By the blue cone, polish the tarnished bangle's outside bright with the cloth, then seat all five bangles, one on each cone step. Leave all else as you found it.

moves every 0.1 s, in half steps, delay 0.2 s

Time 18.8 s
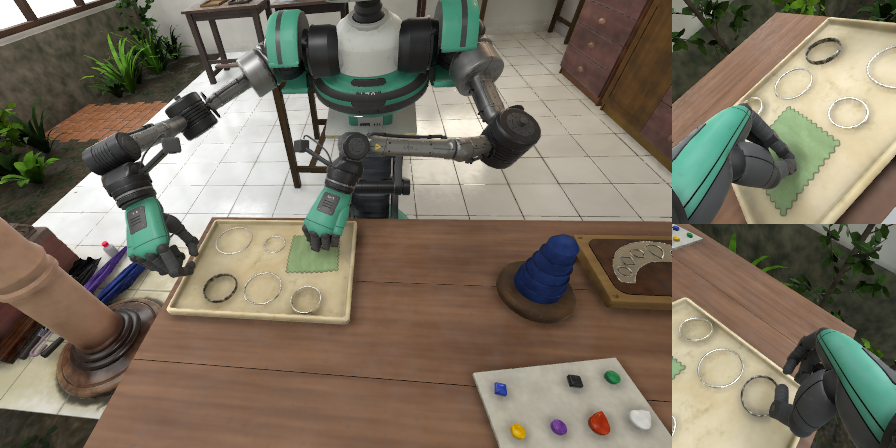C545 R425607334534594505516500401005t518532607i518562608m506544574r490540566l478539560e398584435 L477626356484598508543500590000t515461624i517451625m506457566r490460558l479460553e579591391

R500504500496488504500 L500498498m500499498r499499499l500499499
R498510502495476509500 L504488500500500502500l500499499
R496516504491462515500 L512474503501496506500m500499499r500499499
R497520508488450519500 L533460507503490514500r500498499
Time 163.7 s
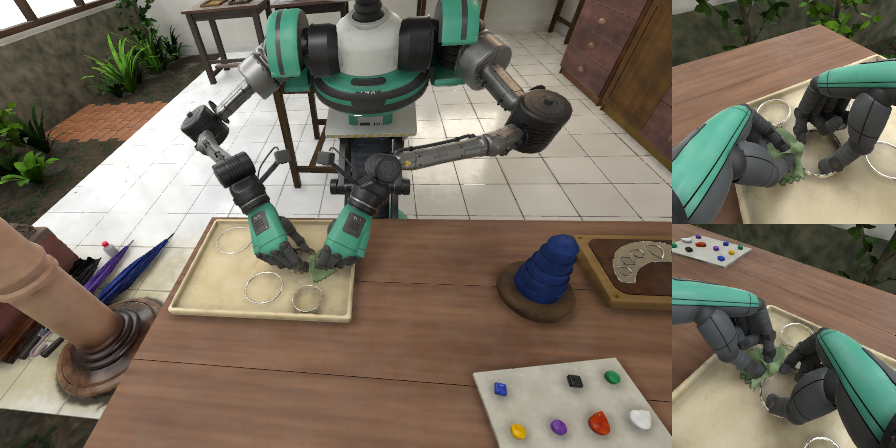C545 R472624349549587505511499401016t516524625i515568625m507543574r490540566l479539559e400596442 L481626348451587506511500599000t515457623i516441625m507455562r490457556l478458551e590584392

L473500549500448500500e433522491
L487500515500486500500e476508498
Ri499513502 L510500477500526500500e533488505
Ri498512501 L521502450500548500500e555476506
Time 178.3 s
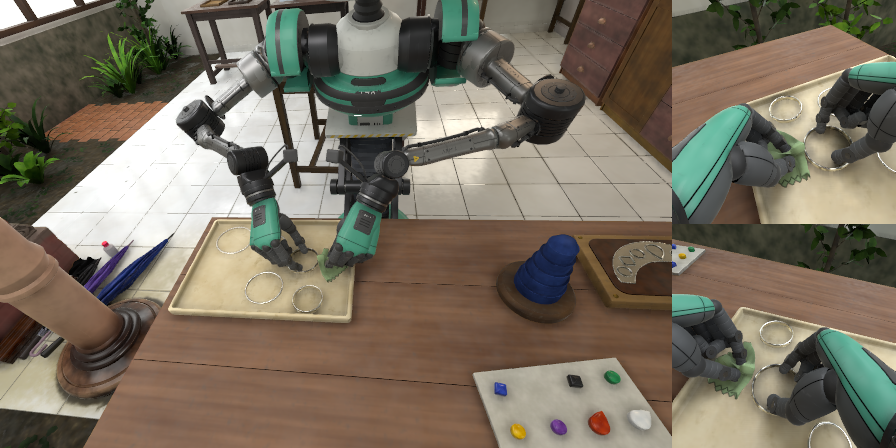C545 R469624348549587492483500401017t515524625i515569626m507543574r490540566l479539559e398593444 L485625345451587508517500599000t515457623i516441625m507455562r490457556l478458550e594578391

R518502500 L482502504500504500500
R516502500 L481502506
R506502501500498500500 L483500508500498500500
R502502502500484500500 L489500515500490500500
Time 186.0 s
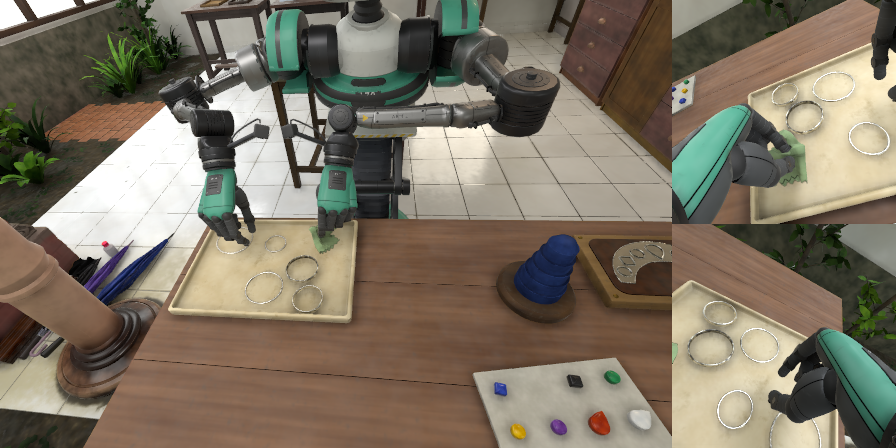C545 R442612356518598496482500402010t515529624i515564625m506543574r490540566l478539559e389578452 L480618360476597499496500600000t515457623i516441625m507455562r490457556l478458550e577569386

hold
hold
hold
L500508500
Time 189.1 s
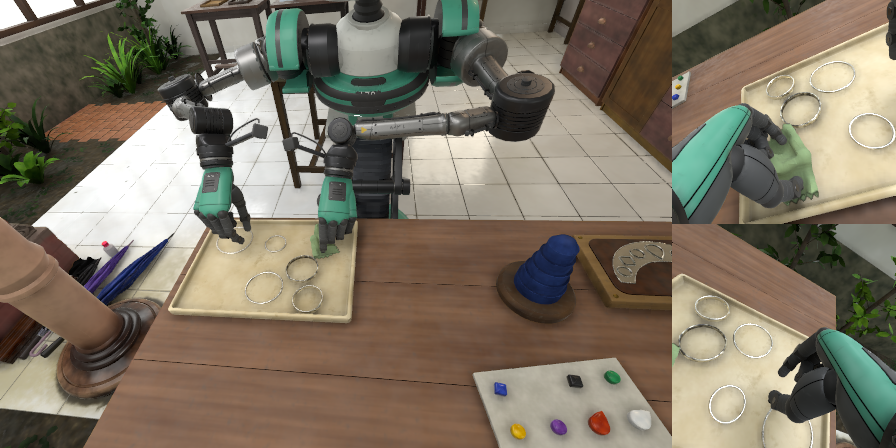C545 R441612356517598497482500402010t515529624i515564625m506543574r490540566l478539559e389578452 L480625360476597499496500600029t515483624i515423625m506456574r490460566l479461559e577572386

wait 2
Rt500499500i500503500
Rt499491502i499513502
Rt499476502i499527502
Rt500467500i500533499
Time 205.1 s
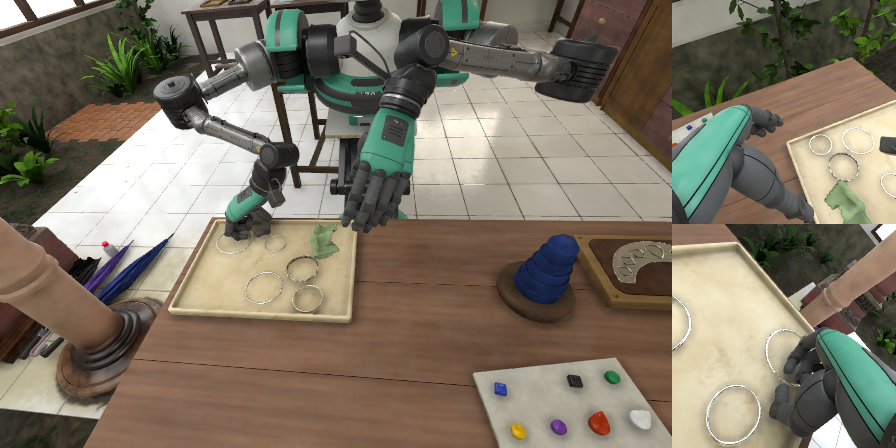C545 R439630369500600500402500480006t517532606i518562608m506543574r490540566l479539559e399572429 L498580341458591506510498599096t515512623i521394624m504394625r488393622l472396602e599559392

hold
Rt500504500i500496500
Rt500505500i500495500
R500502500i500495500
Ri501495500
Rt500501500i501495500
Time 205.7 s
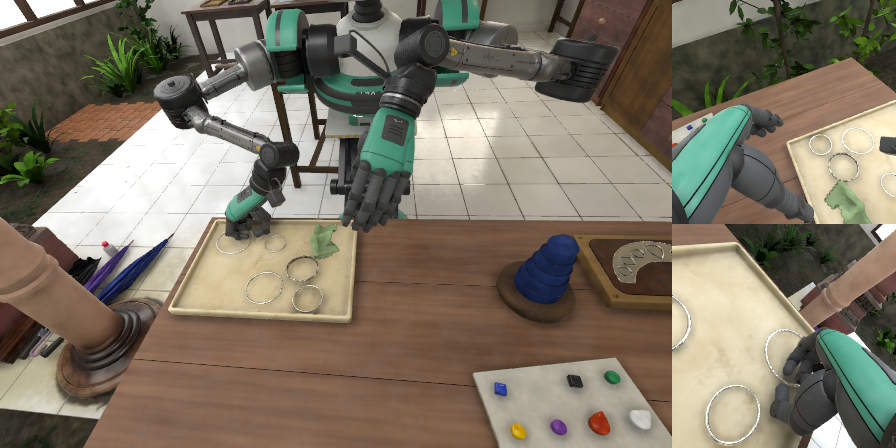C545 R439630369500600500402500480000t517535607i518558608m506543574r490540566l479539559e399572429 L498580341458591506510498599096t515512623i521394624m504394625r488393622l472396602e599559392

Rt500501500i501495500
Rt500502500i500496500
Rt500503500
Rt500504500
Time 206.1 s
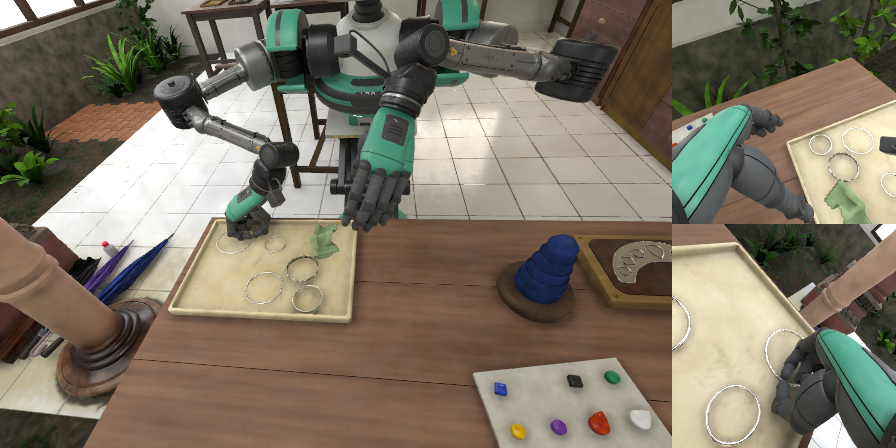C545 R439630369500600500402500480000t517537607i519553608m506543574r490540566l479539559e399572429 L498580341458591506510498599096t515512623i521394624m504394625r488393622l472396602e599559392

Rt500500499
Rt501502498i501497498m500500499r500500498l500500499
Rt501503497i501496497m500500497r500500497l501500497
Ri501496498m500500497r500500497
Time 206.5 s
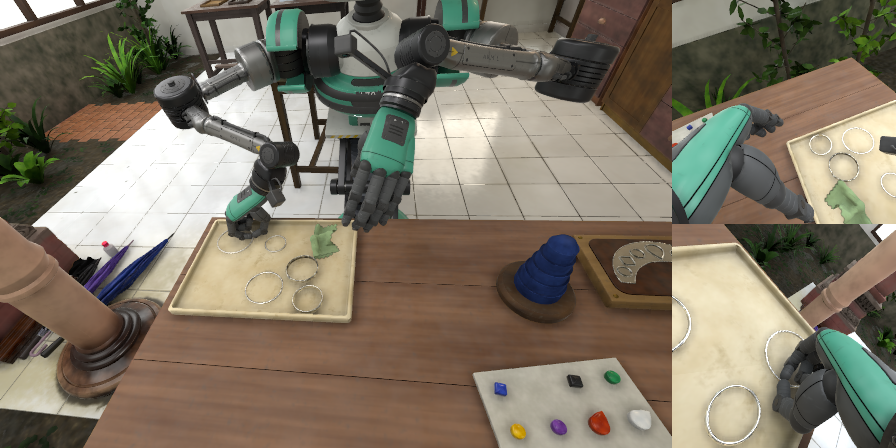C545 R439630369500600500402500480000t517538606i519552608m506543574r490540566l479539559e399572429 L498580341458591506510498599096t515512623i521394624m504394625r488393622l472396602e599559392

Rt500504498m500500497r500500497l501500497
Rm500500497r500500497
Rm500500497r500500497l500500498
Rm500500497r500500497l500500498
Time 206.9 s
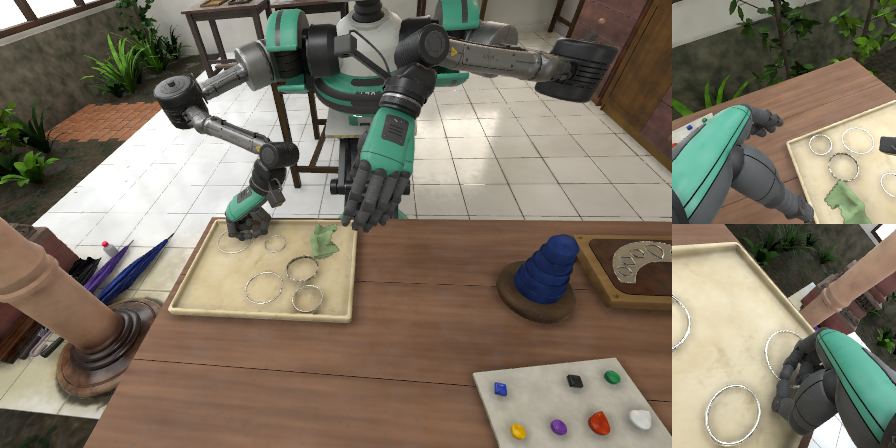C545 R439630369500600500402500480000t518538606i520552607m506543570r490540562l479539556e399572429 L498580341458591506510498599096t515512623i521394624m504394625r488393622l472396602e599559392

hold
Rm500500497r500501498l500501498
hold
R500498500
R500494500m500501499r500502499l500501499
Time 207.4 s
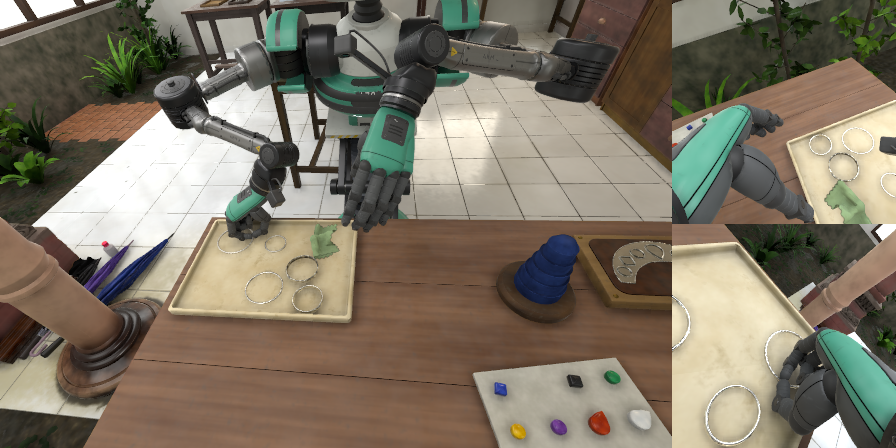C545 R439630369500600500402500480000t518538606i520552607m506543566r490540559l479540553e399572429 L498580341458591506510498599096t515512623i521394624m504394625r488393622l472396602e599559392

R500486500
R498476500
R494466499e494472503
R490460499e494462503
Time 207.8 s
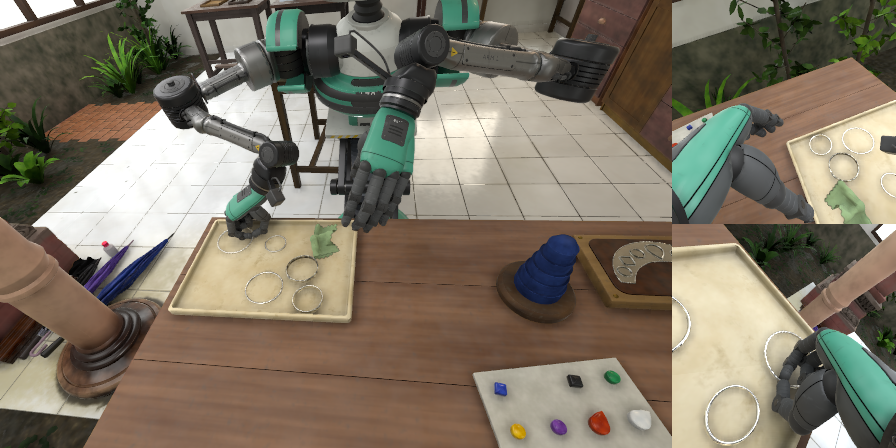C545 R438628369500600500402500480000t518538606i520552608m506544564r490542557l478541552e399571429 L498580341458591506510498599096t515512623i521394624m504394625r488393622l472396602e599559392

R490460499e494462505
R492466499e498472502
R494476499e498480502
R496488500
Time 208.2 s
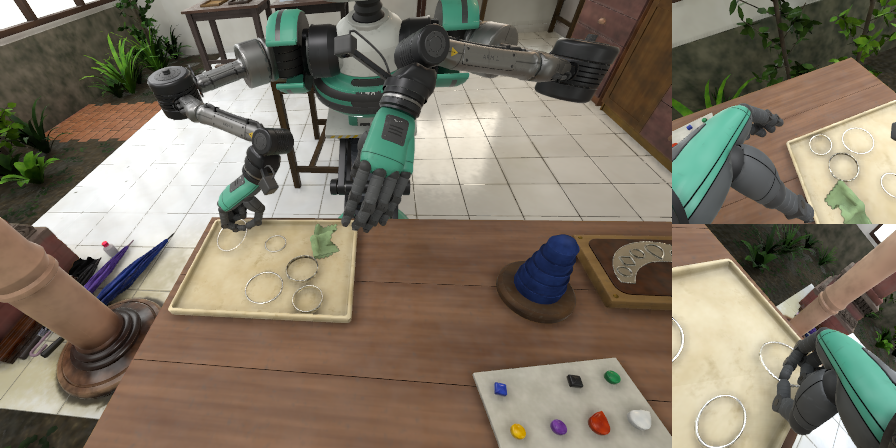C545 R437621369500600500402500480000t517538606i520552608m506544564r490542557l478541552e398564430 L498580341458591506510498599096t515512623i521394624m504394625r488393622l472396602e599559392

hold
hold
hold
hold
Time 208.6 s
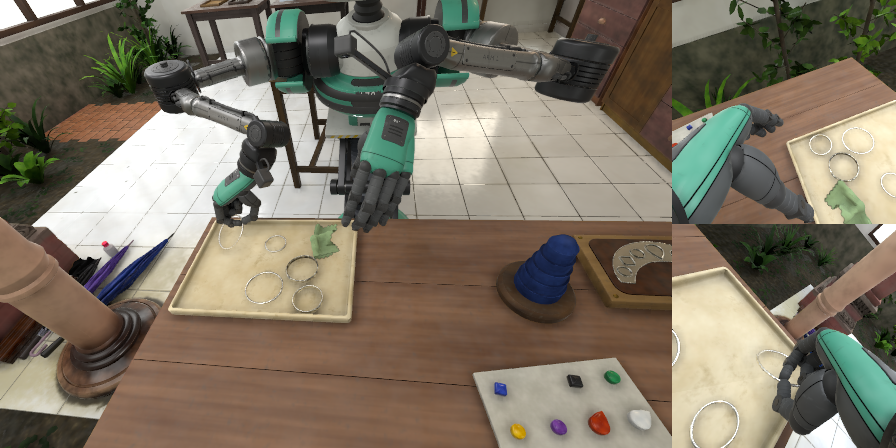C545 R436619369500600500402500480000t517538606i520552608m506544564r490542557l478541552e398563430 L498580341458591506510498599096t515512623i521394624m504394625r488393622l472396602e599559392

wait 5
Rt501505498i501494496m500500501l500500501
R500498500t502511494i502489492r499500501 L500500500500500502500
R500496500t503517490i503484487 L502502500
R500492500t503518489i503483486m500501499r500500499l501500499 L502502500500500504500
R502482500i504482486r500501498e500484500 L502502502503500506500
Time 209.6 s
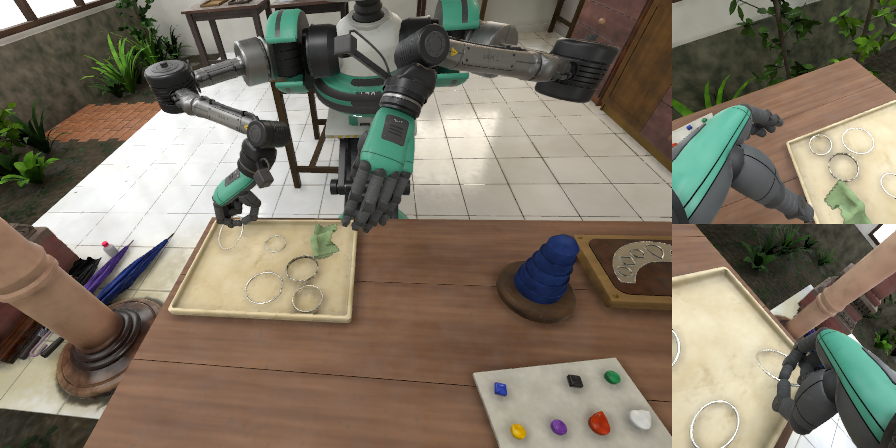C545 R436619369500600500402500480000t517539606i520552608m506544565r490542558l478541553e398563430 L498580341457590506510498599096t515512623i521394624m504394625r488393622l472396602e599559392

R502470500500496500500m500501498e502472500 L502504502503500506500
R510458497500486500500l500501499e498472504 L502504500501500508500
R517454492500472500500e497478506 L502504500501500508500
R527462487500456500500e493484511 L504506500503500510500
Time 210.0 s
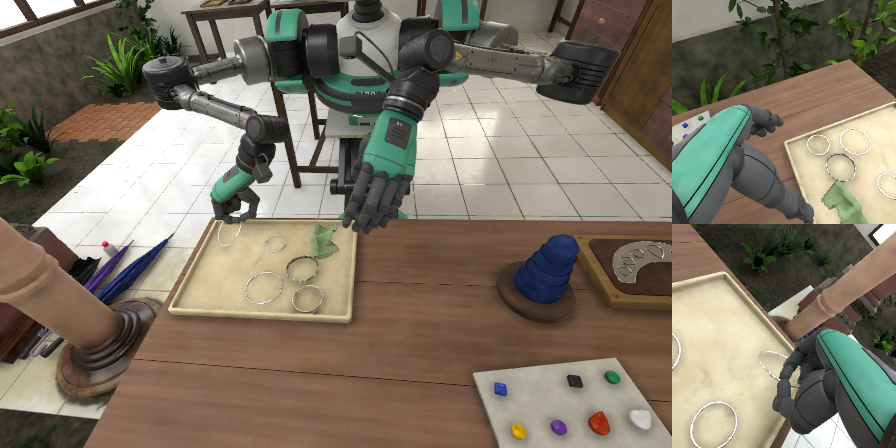C545 R436614369500600500402500478000t517539606i519552608m506545563r490543557l479541551e398559431 L499581341454589508510497599096t515512623i521394624m504394625r488393622l472396602e601561393

R534472482502442500500e495486511 L504508500503500510500
R540476480500436500500 L504506500503500512500
R542478482500434500500 L502506500503500512500
R542480482500432500500 L504508500503500512500
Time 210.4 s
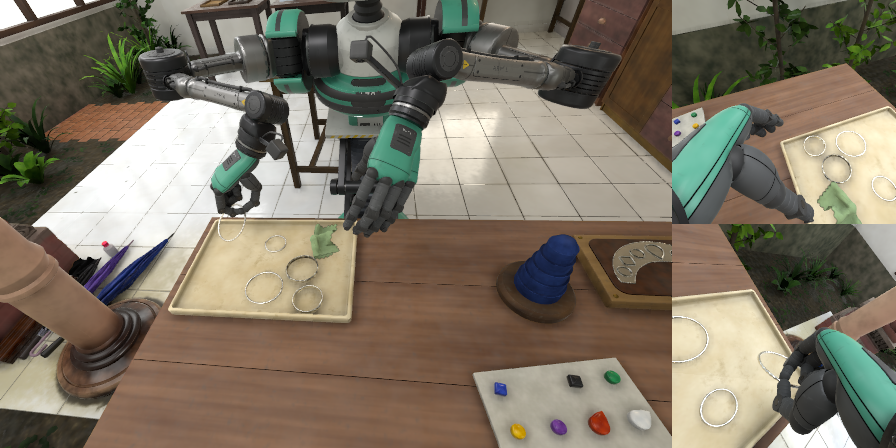C545 R442607366500600501416500446000t517539606i519551608m506545563r490543556l478542551e397556433 L499582341448585509510496599096t515512623i521394624m504394625r488393622l472396602e603563394

R542480480500432500500 L504508500503500512500
R540480480500434498500 L504508500503500512500
R540480480500434498500 L504508500503500512500
R540482482500432496500 L502508500503500514500
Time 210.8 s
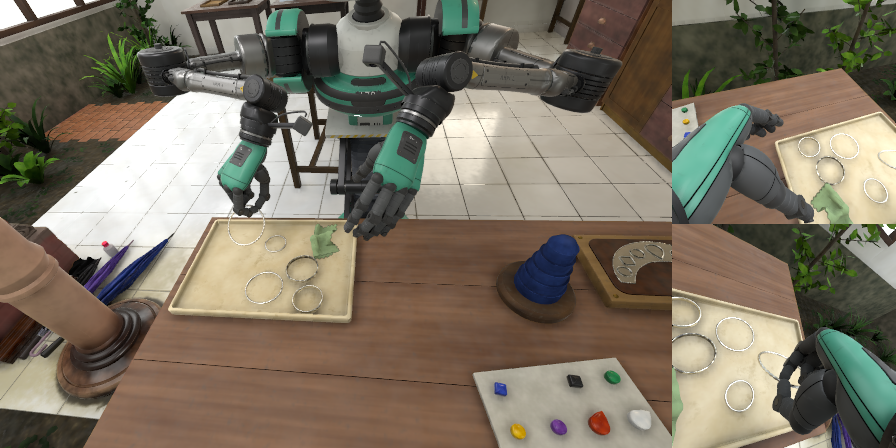C545 R451603362499600500450500413000t517539606i519551608m506545563r490543556l478542551e395556435 L499584341441580511511495599096t515512623i521394624m504394625r488393622l472396602e606566396

R540482482497434494500 L502508500503500514500
R538484480493436489500 L504508500503500512500
R538488480490436483500 L504506500503500512500
R538492482488438477500 L502508500503500512500
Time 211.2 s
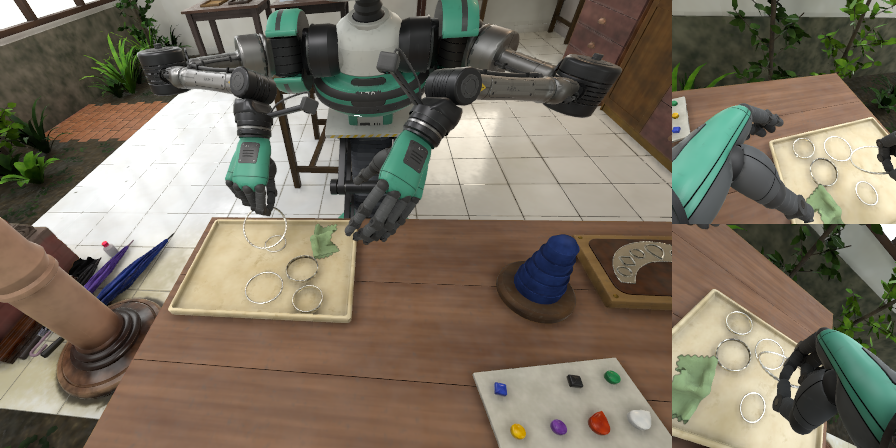C545 R461599357504600499502499400000t517539606i519551608m506545563r490543556l478542551e394557438 L500586341433573513511493599096t515512623i521394624m504394625r488393622l472396602e609570397

R538492482487440473500 L502506500501500512500
R538494480487440471500 L504508500501500510500
R538494478487438471500 L504506500503500508500
R538494478487438471500e513524473 L502506500503500508500
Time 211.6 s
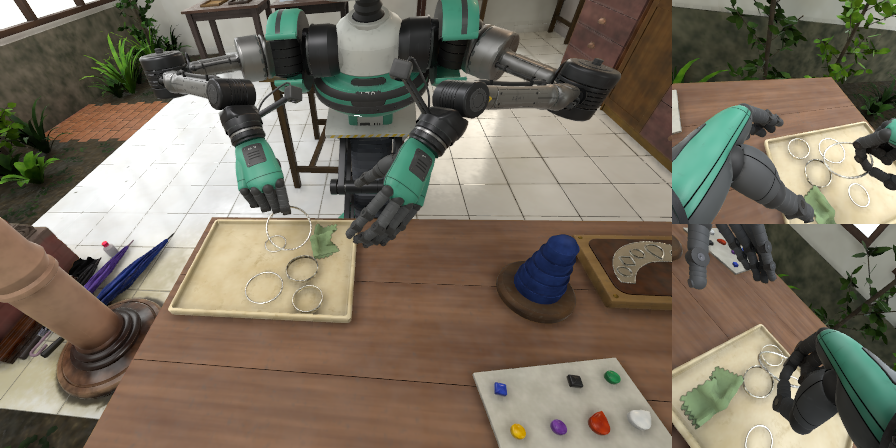C545 R469597353519598495538488408000t517539606i519551608m506545563r490543556l478542551e392561440 L500587341428568514512493599096t515512623i521394624m504394625r488393622l472396602e611572399

R538494478487440473500 L502504500503500508500
R538492478487442473500 L502502500501500506500
R536492480487446475500 L502500500500500504500
R529496485490458481500
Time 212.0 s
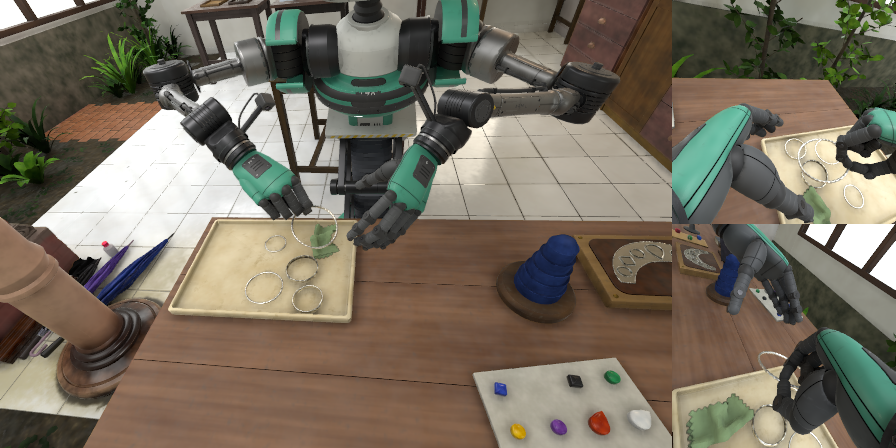C545 R477595349539592499569471434000t517539606i519551608m506545563r490543556l478542551e397567432 L501588341425564515512492599096t515512623i521394624m504394625r488393622l472396602e612574400

R519498492493472487500 L500502502500500502500
R510498497495486492500i504482484 L500500502500500502500
hold
hold
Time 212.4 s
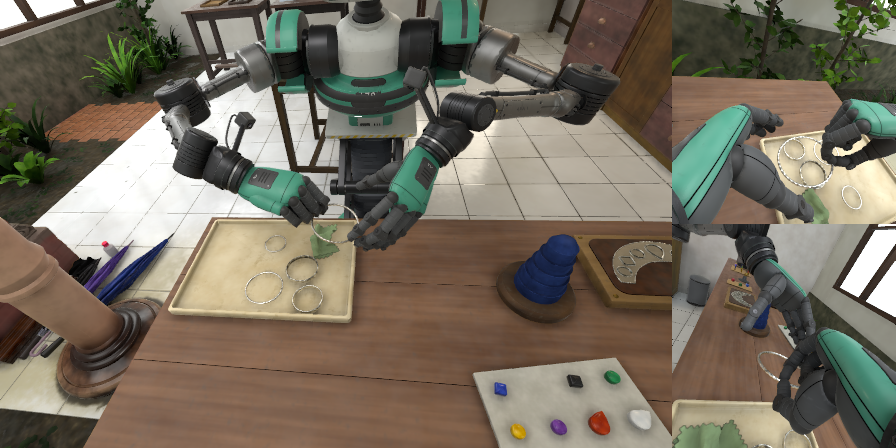C545 R483594346549587505579457457000t517539606i519551608m506545563r490543556l478542551e402573425 L501588341423563515512492599096t515512623i521394624m504394625r488393622l472396602e613575401

hold
hold
hold
hold
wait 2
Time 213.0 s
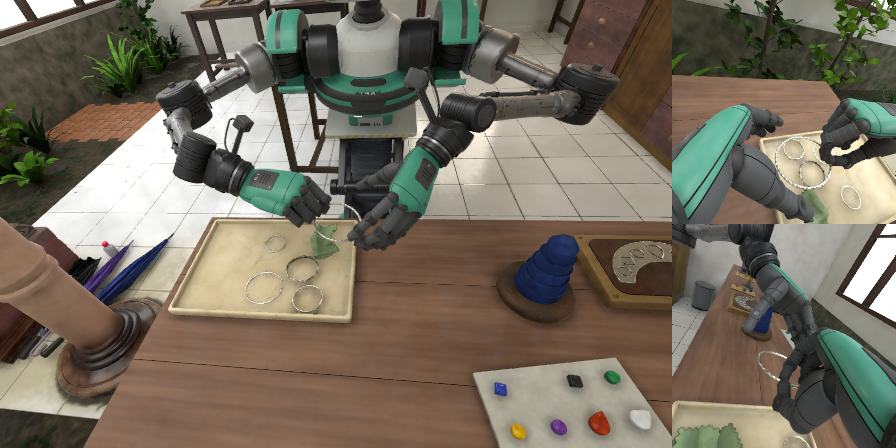C545 R483594346550587505580457457000t517539606i519551608m506545563r490543556l478542551e402573425 L501588341423562515512492599096t515512623i521394624m504394625r488393622l472396602e613575401

hold
hold
hold
hold
hold
hold
hold
hold
hold
hold
hold
hold
hold
hold
Rt503517490
hold
hold
hold
hold
hold
hold
hold
hold
hold
hold
hold
hold
Ri504481483
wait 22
L490508497504500498500
L478516496506502495500
L465524495507502493500e470498479
L462528498507502493500
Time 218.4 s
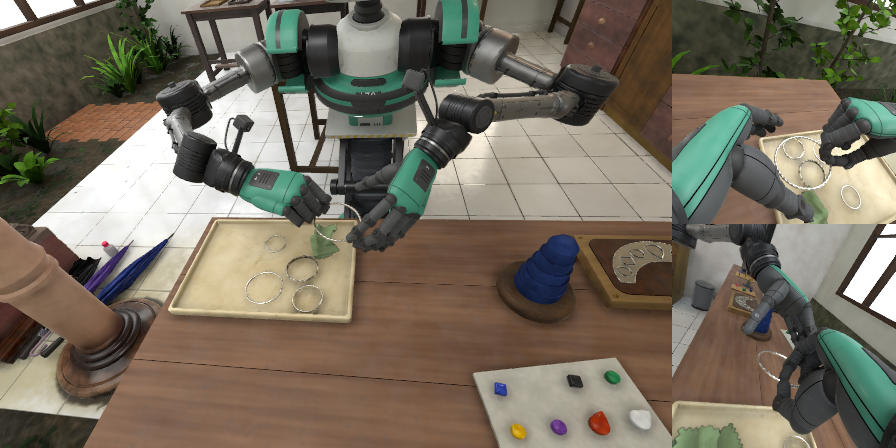C545 R483594346550587505580457457000t517539606i519551608m506545563r490543556l478542551e402573426 L499590340424563517513489599096t515512623i521394624m504394625r488393622l472396602e610575399

Rt504517491i505481482 L468526501
L478518502
L490508503
hold
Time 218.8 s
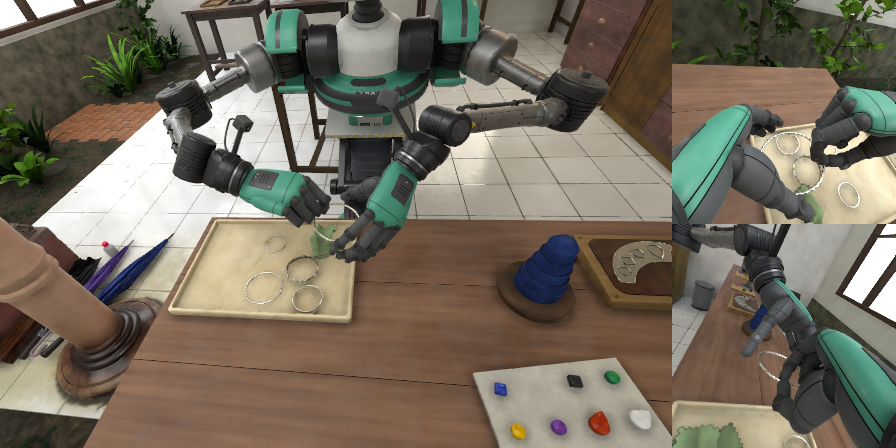C545 R483594346550587505580457457000t517539606i519551608m506545563r490543556l478542551e402573426 L492595340426565520514486598096t515512623i521394624m504394625r488393622l472396602e605576396

hold
hold
Lt500497501i500502501r500501500
Lt500490502i500509502m500506500r500506500l500504502
Li500509501m500512500r500511500l501508504
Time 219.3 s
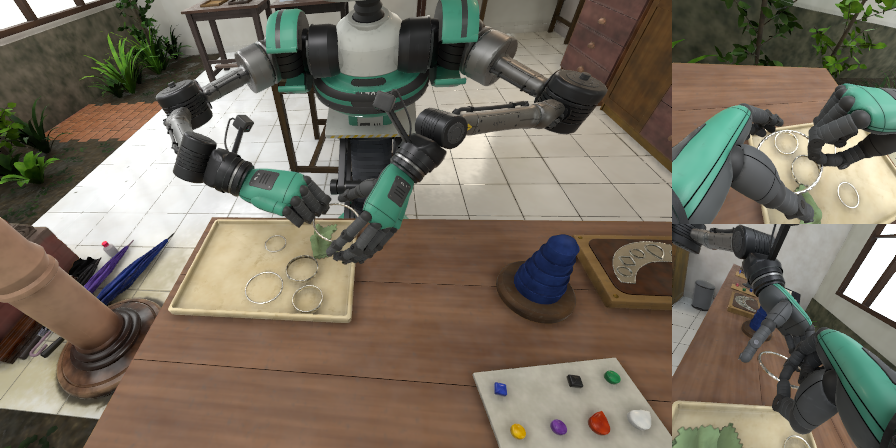C545 R483594346550587505580457457000t517539606i519551608m506545563r490543556l478542551e402573426 L492595340426565519513486598096t515511623i521395624m504394625r488394622l472396602e605576396

Lm500512500r500511500l501507504
Lt500496500i500503500m500505500r500505500l500505503
Li500504500m500502500r500503500
Lt500501500i500501500r500503500l500503501
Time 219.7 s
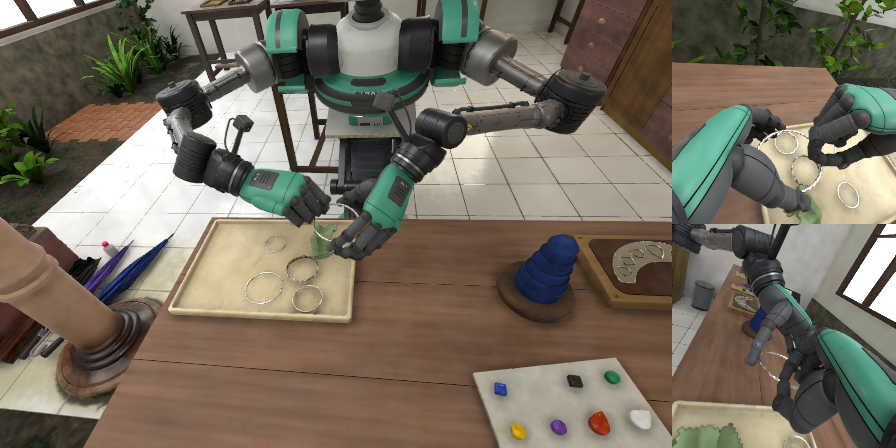C545 R483594346550587505579457457000t517539606i519551608m506545563r490543556l478542551e402573426 L492595340426565519513486598083t515502625i521404625m504406625r488405622l472403606e605576396

Lt500494501i500503501m500502500r499505500l500504502
Lt500486502i500506501m500504500
Lt500483501i500509501m500505500r500502500
Lm500503500
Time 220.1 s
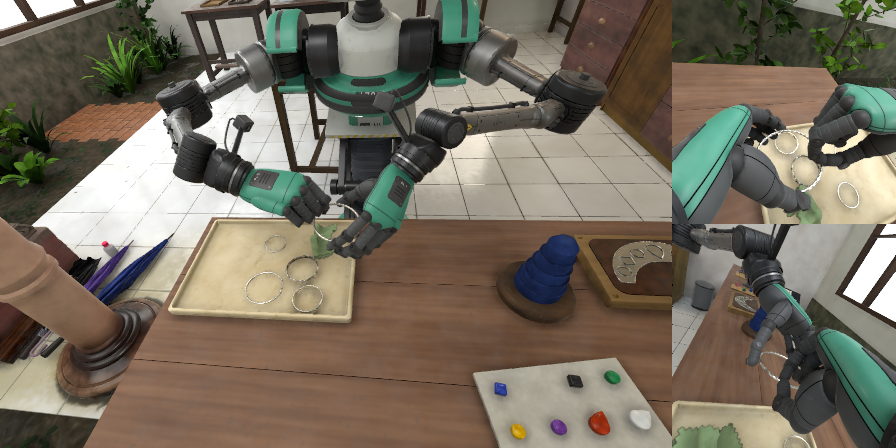C545 R483594346550587505579457457000t518539607i519551608m506545563r490543556l478542551e402573426 L492595340426565519513486598079t515500625i521405626m504408625r487410622l472408608e605576396

Li500512501m500503500r500501500l501501500
Lr500502500
Lt501489501i499512501l500501500
Lt502490501i499509501m500499500
Lt502492501i499508501m500498500r500498500l501502501
Lm500492500r500492499l501493497
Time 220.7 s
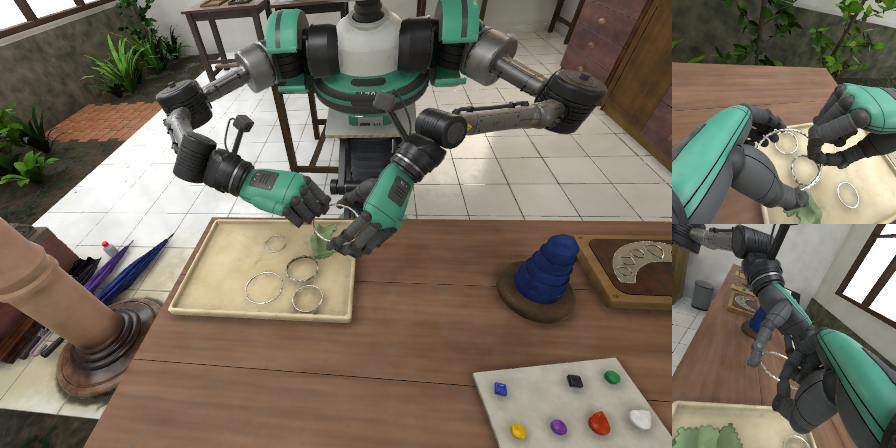C545 R483594346550587505579457457000t518539607i519551608m506545563r490543556l478542551e402573426 L492595340426565519513486598075t515499625i521405626m504412625r488412622l472410609e605576396

Lt501491500m500492500l500493498
Li500507501m500492500r499492499l499498499
Lt500491500m500492499r499492499l498498499
Lm500492499r499492499l498497499
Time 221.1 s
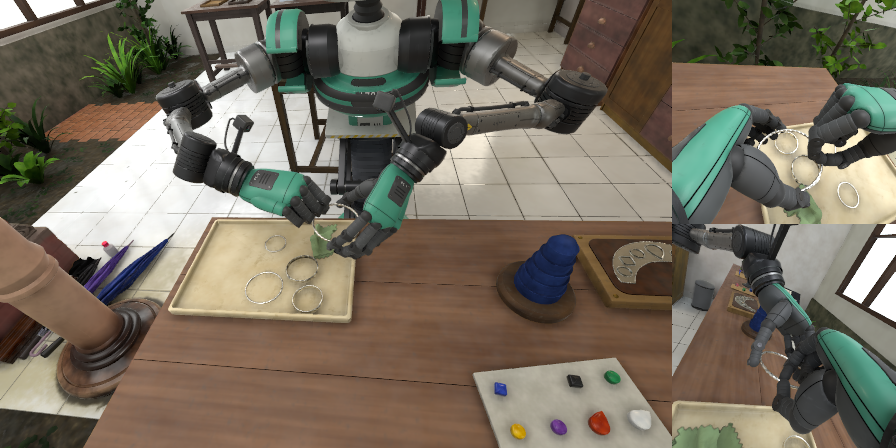C545 R483594346550587505579457457000t518539607i519551608m506545563r490543556l478542551e402573426 L492595340426565519513486598079t516499625i521405626m504405625r487405621l473405607e605576396

Lm500492499r499492498l499495498
Lt500491501m500492499r499492498l499496498
Lm500492498r500492498
hold
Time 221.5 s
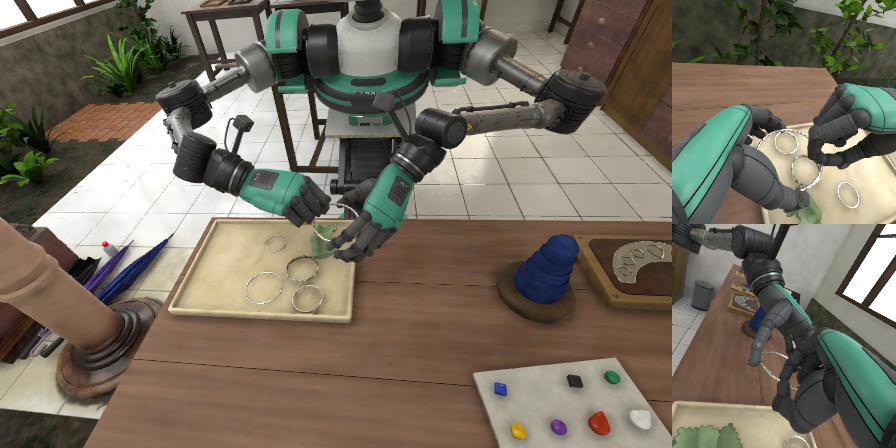C545 R483594346550587505579457457000t518539607i519551608m506545563r490543556l478542551e402573426 L492595340426565519513486598084t515499625i521405626m504394624r486394619l471401605e605576396

hold
Lm500496499r500496499l501498499
Lm500493498r499493497l501497499
Lm500493498r499493497l499497499
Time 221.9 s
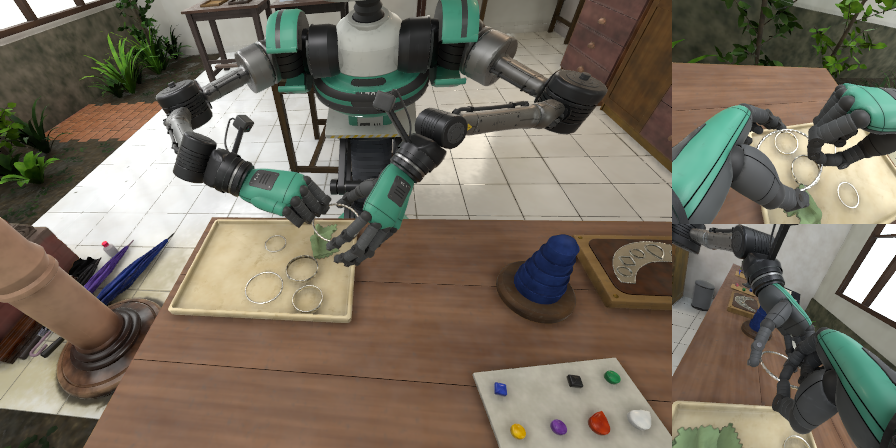C545 R483594346550587505579457457000t518539607i519551608m506545563r490543556l478542551e402573426 L492595340426565519513486598088t515499625i521405626m504387622r486387617l471403606e605576396

Lm500495499r499493497
Lm500497500r499494497l498498499
Lm500497500r500495498
Rt503516491i505481481 Lm500497499r500496498
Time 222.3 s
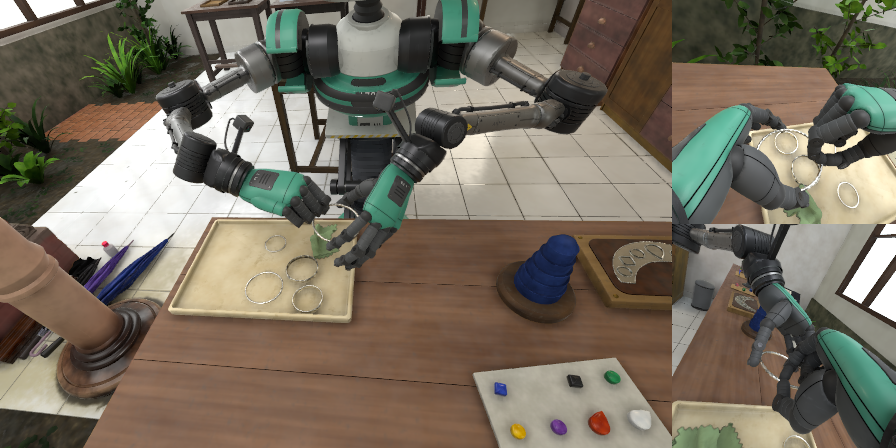C545 R483594346550587505579457457000t518539607i519551608m506545563r490543556l478542551e402573426 L492595340426565519513486598092t515499625i521405626m504380621r485379614l471401605e605576396

Lm500497499r500497499
Lm500497499r500497499l500498499
hold
hold
Rt502508496i503489491 Lm500496499r499495497l499495497
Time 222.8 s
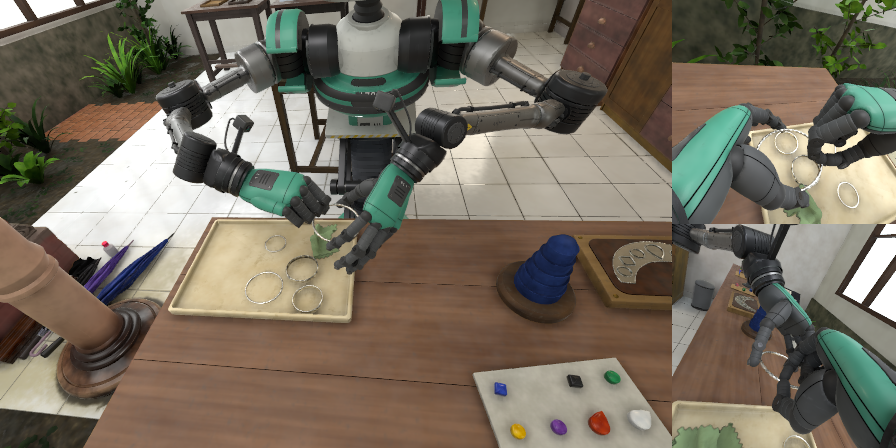C545 R483594346550587505579457457000t518539607i519551608m506545563r490543556l478542551e402573426 L492595340426565519513486598094t515499625i521405626m504375620r485372611l470400605e605576396

Rt499500500i500499500
Rt500499500i500501500 Lm500496499r500496497l499496497
Rt500498500i500502500 Lm500497499r500498499l499496497
Rt500497500i500503500 Ll499496497
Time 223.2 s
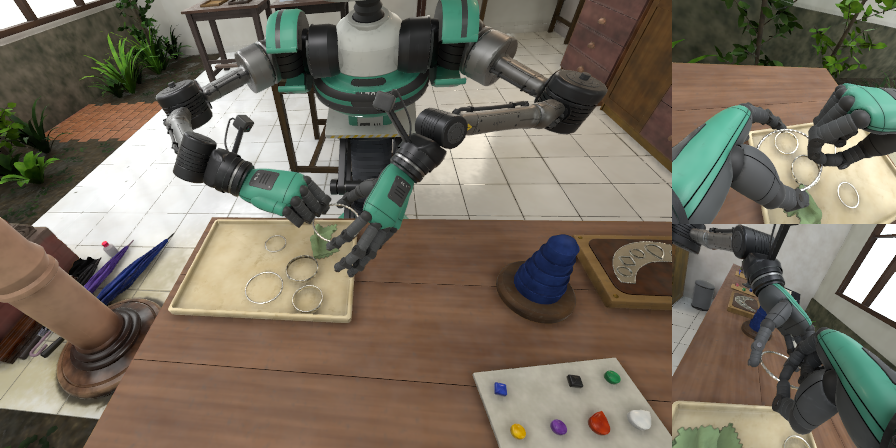C545 R483594346550587505579457457000t517538607i519552609m506545563r490543556l478542551e402573426 L492595340426565519513486598096t515499625i521405626m504371619r484367608l469396603e605576396

Rt500497500i499504500m500500501
Rt500493501i499509499m500499505r500500503l500500503
Rt500495501m500500506r500498506l501498505
Rt500498500m500497505r500499504l501497506
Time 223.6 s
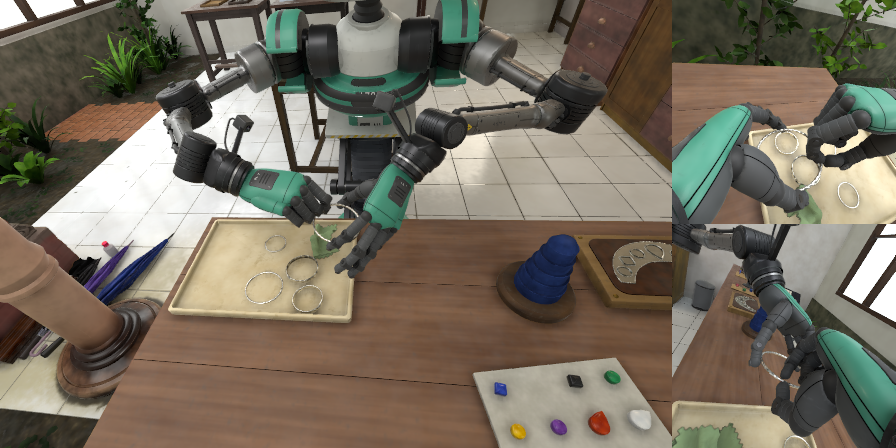C545 R483594346550587505580457457002t517534607i518557608m506545564r490543557l478542552e402573426 L492595340426565519513486598096t515498625i521405626m504369618r484366608l469395602e605576396

Rm500500505r500497504l500499503
R498496500t500501499m500499505r500498504l500500502 L506498499
R494488501l500500502 L518496496
R486480499m500500502 L538494494
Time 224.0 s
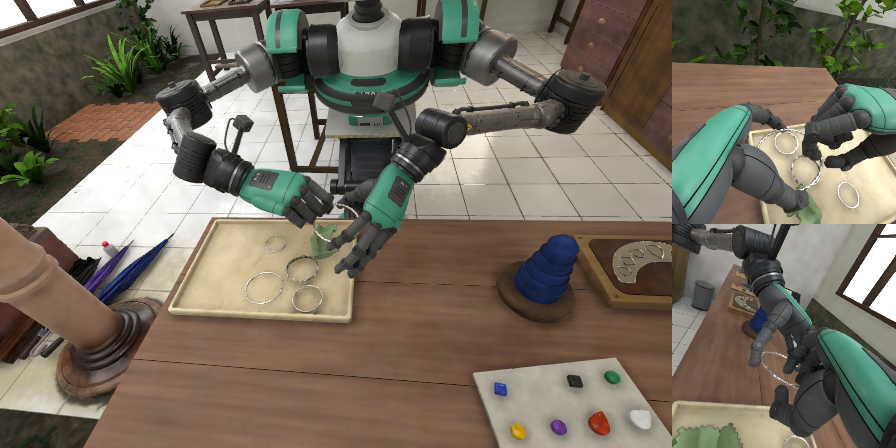C545 R483594346550587505580457457006t517532607i518562607m506544572r490540563l478540557e402573426 L492595340426565519513486598096t515498625i521405626m504369618r484366608l469395602e605576396

R476474500r500501501 L559492490
R472482501500500502500r500501501l501500501 L575490486502500500500
R474498499501502506500m500500501 L583486484
R471520493501504514500l500499501 L587486483e546486536
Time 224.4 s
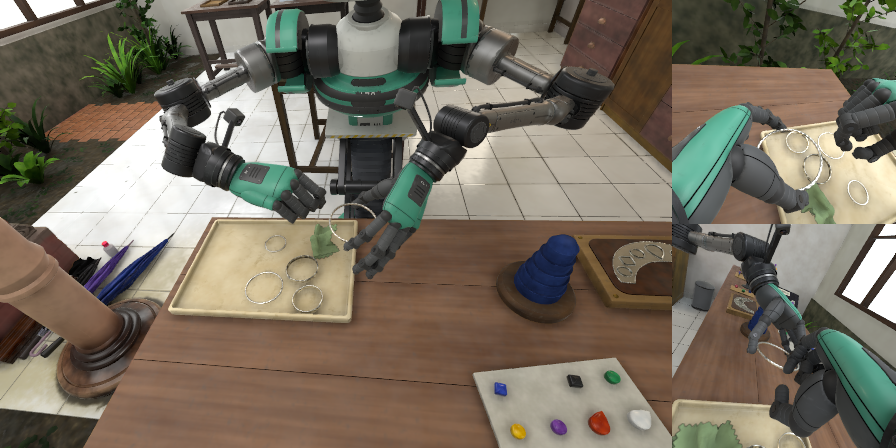C545 R478590346549587505580458457006t517532606i518562607m506543574r490540566l479540559e401571427 L505594338426565520513485598096t515498625i521405626m504369618r484366608l469395602e612575400

R459536488500508520500 L589488483
R444548484499510526500 L589488485
R434560483499512532500e493488507 L587488485
R430564481499512534500e494486505 L587488483
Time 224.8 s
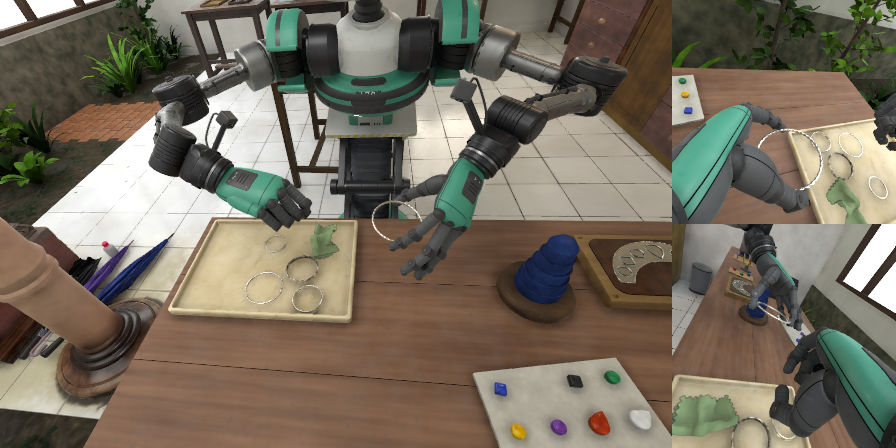C545 R468598343535594503583470452006t517532606i518562607m506543574r490540566l478539560e400570428 L524591335426565520513485598096t515498625i521405626m504369618r484366608l469395602e621573408

R430564479500512536500 L587490483498500500500
R432564481499512534500 L587494485496500500500
R438562482499510530500 L589498483496500500500
R448558485500508522500 L589498483496500500500
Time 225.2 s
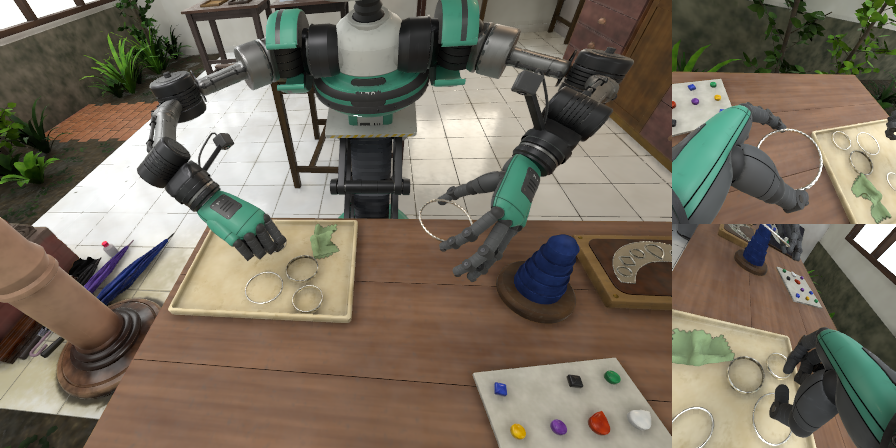C545 R455611339514599501583488446006t517532606i518562607m506543574r490540566l478539560e399568428 L540589332426565518513487598096t515498625i521405626m504369618r484366608l469395602e627572415

R461550488500506516500 L589500485494498503500
R471538491499504510500 L589500485494498503500
R481524496499502506500 L589500485494500501500
R492514499 L585500485496500500500e512488519
